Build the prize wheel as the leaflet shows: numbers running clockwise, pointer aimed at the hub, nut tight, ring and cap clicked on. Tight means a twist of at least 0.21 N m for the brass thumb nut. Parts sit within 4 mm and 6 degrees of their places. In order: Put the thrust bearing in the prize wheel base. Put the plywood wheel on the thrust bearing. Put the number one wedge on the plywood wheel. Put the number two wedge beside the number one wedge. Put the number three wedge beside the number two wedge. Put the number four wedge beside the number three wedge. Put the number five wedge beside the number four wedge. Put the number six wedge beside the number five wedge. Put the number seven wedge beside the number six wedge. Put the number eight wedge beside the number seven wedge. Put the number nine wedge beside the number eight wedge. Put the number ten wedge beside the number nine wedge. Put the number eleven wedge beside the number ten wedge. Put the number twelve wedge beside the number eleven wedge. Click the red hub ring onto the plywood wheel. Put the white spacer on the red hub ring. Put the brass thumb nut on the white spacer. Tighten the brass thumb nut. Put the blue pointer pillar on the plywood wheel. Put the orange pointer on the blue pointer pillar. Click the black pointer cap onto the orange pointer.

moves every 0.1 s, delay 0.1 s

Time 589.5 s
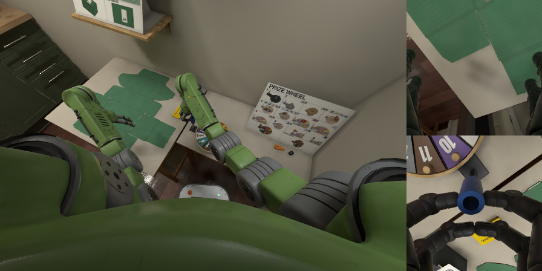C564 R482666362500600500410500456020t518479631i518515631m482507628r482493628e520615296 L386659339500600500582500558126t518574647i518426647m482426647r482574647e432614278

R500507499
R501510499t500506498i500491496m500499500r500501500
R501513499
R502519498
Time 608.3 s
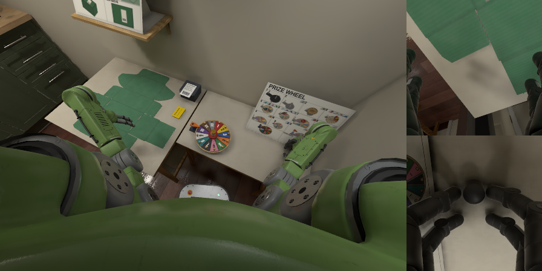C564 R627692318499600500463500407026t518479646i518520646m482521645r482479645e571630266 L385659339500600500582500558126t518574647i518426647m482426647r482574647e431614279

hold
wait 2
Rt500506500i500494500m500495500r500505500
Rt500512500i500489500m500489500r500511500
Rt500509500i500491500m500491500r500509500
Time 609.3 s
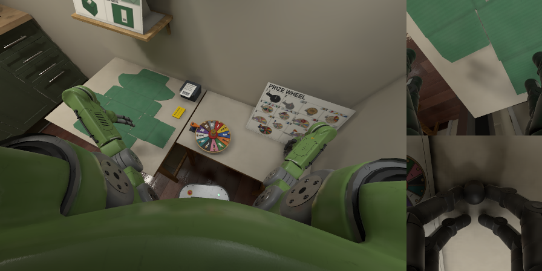C564 R627692318500600500463500407018t518483646i518517646m482506642r482494642e571630266 L385659339500600500582500558126t518574647i518426647m482426647r482574647e431614279

Rt500521491i500472487m500485493r500515493
hold
hold
hold
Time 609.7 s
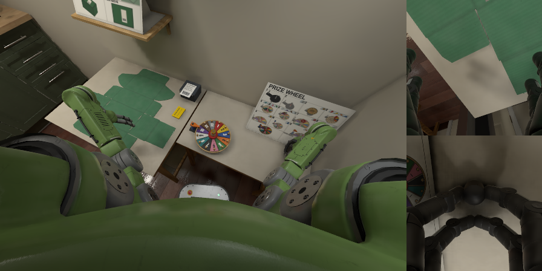C564 R627692318500600500463500407017t518484646i518517646m482505642r482495642e571630266 L385659339500600500582500558126t518574647i518426647m482426647r482574647e431614279

hold
hold
hold
R499500499
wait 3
R493490501
R483481504
R468480508
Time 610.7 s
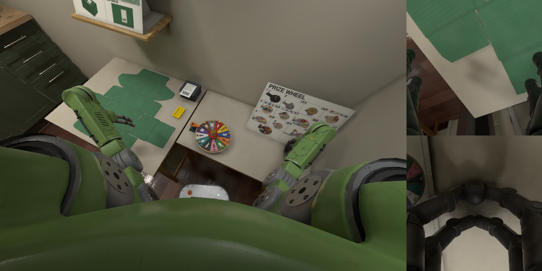C564 R626691318500600500463500407017t518484646i518517646m482505642r482495642e570630265 L385659339500600500582500558126t518574647i518426647m482426647r482574647e431614279

R456485511
R449489513
R447490515
R447491515
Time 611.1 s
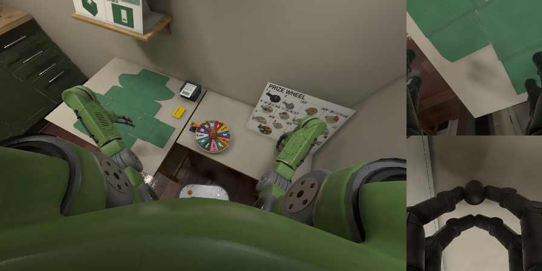C564 R607684324501600500463500407017t518484646i518517646m482505642r482495642e560630262 L385659339500600500582500558126t518574647i518426647m482426647r482574647e431614279

R448491514
R448492514
R447491515
R447491515
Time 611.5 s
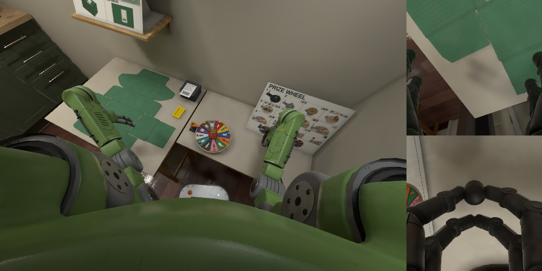C564 R586680330501600500463500407017t518484646i518517646m482505642r482495642e555631260 L385659339500600500582500558126t518574647i518426647m482426647r482574647e431614279

R447491514
R447491514
R447491515
R447491515
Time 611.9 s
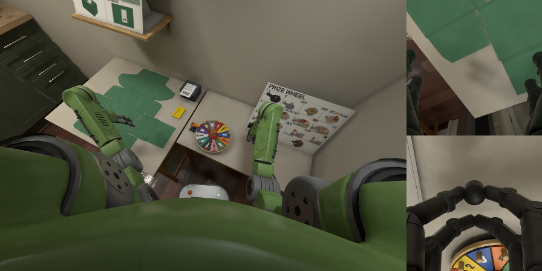C564 R564676336501600500463500407017t518484646i518517646m482505642r482495642e551630262 L386659339500600500582500558126t518574647i518426647m482426647r482574647e431614279

R448491514
R448490515
R448491515
R448491514
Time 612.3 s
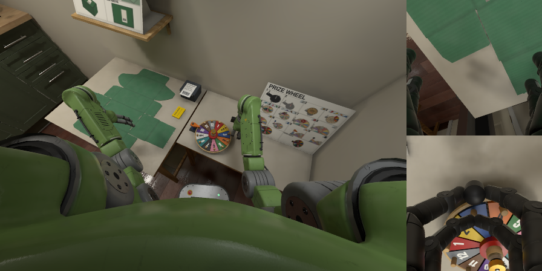C564 R542673343501600500463500407017t518484646i518517646m482505642r482495642e547629269 L386659339500600500582500558126t518574647i518426647m482426647r482574647e431614279

R448491514
R448490514
R447490514
R448490514
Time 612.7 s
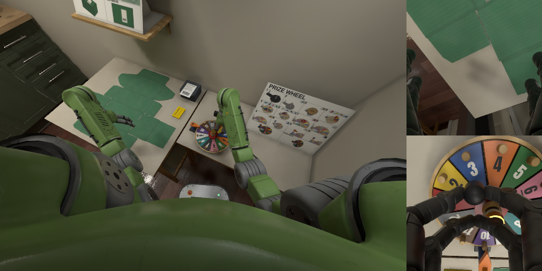C564 R520669349501600500463500407017t518484646i518517646m482505642r482495642e539625278 L386659339500600500582500558126t518574647i518426647m482426647r482574647e431614279

R448490514
R448490514
R449491514
R450493514
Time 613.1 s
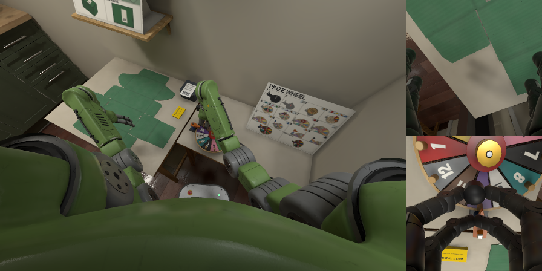C564 R501666354501600499463500407017t518484646i518517646m482505642r482495642e531621286 L386659339500600500582500558126t518574647i518426647m482426647r482574647e432614279

R452497514
R464506510
R479513506
R493511502
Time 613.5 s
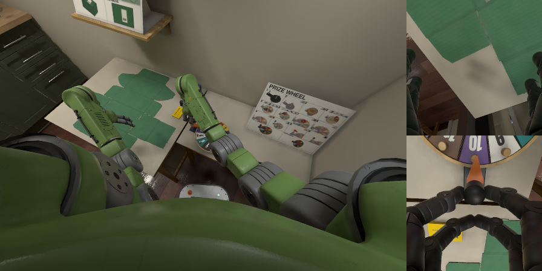C564 R482666360501600499463500407017t518484646i518517646m482505642r482495642e521615294 L386659338500600500582500558126t518574647i518426647m482426647r482574647e432614278

R499503500
hold
hold
hold
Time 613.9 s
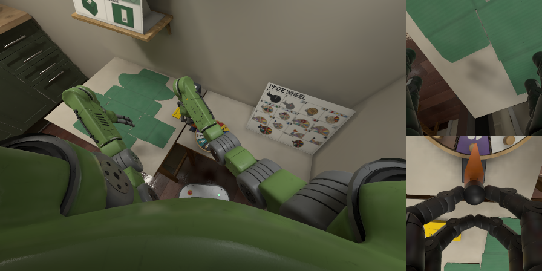C564 R479669360500600500463500407017t518484646i518517646m482505642r482495642e519615295 L386659338500600500582500558126t518574647i518426647m482426647r482574647e432614278

hold
hold
R502500499
hold
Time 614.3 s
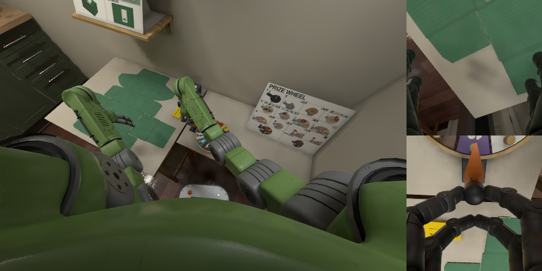C564 R480669360500600500463500407017t518484646i518517646m482505642r482495642e520615295 L386659338500600500582500558126t518574647i518426647m482426647r482574647e432614278

R502499499
hold
hold
R501502499
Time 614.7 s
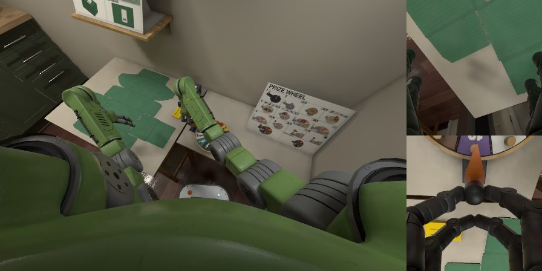C564 R480669360500600500463500407017t518484646i518517646m482505642r482495642e520615295 L386659339500600500582500558126t518574647i518426647m482426647r482574647e432614278

R501505499
R502506499
R501505499
R501505499
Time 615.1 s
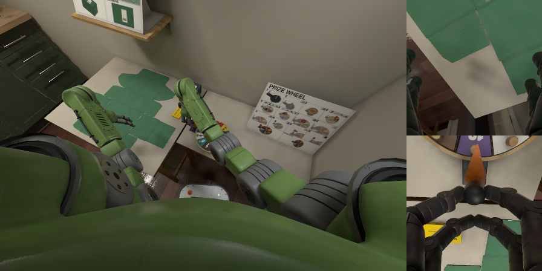C564 R480671360500600500463500407017t518484646i518517646m482505642r482495642e520616295 L386659339500600500582500558126t518574647i518426647m482426647r482574647e432614278

R501505499
R501505499
R501505498501500501500
R501506499
